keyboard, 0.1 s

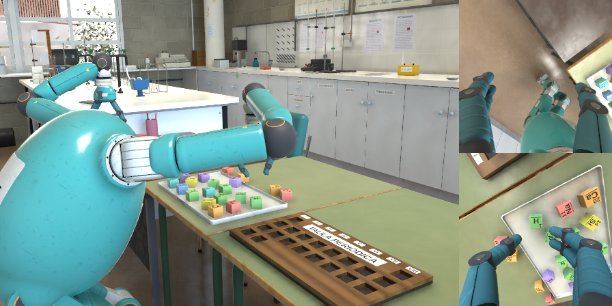R 73 368 1317, 1 100 1, -99 1 -11, 44, tips 0 -31 146, 12 30 147, -12 30 147. L -481 273 1693, -1 100 0, 97 1 -25, 126, tips 0 75 145, 12 -74 147, -12 -74 147. Base. Camera 1251, -1 23 97, 100 2 0

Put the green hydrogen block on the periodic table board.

R> f11
